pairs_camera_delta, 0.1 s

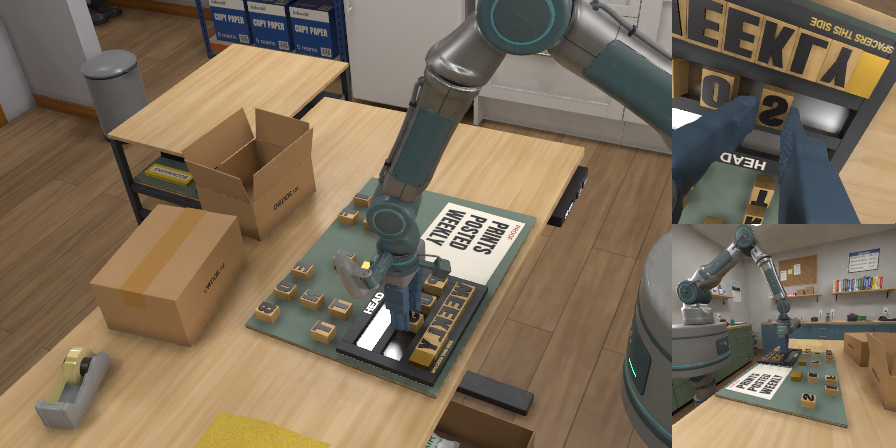R 114 168 1294, 10 78 62, -49 58 -65, 27. Base. Camera 982, -10 -78 -62

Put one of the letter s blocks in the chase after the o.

position x=-1 y=+1 z=+0 grip=+10 | base forward=+0 left=+0 turn_left=+0.0
